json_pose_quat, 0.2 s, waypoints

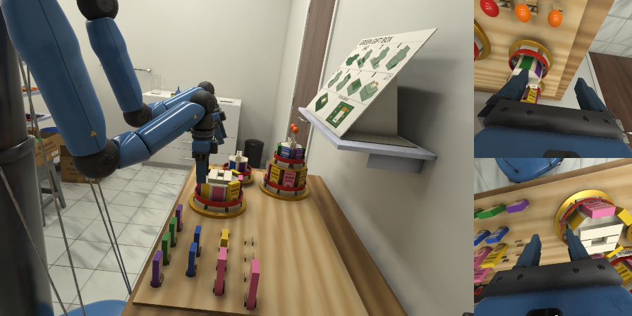R 415 23 160, 7 1 -100, 20 98 2, 51. L 525 433 166, 39 -9 -91, 24 97 0, 92. Base. Camera 339 -821 523, 20 92 -33, 98 -17 11
{"right": {"position": [0.415, 0.023, 0.160], "rotation": [0.036, 0.100, 0.994, 0.007], "gripper": 0.051}, "left": {"position": [0.525, 0.433, 0.166], "rotation": [0.205, 0.119, 0.971, -0.023], "gripper": 0.092}, "base": [0.000, 0.000, 0.000]}

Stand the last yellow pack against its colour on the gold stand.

{"right": {"position": [0.428, -0.080, 0.151], "rotation": [0.052, 0.099, 0.994, -0.006]}, "left": {"position": [0.526, 0.433, 0.166]}, "base": [0.000, 0.000, 0.001]}
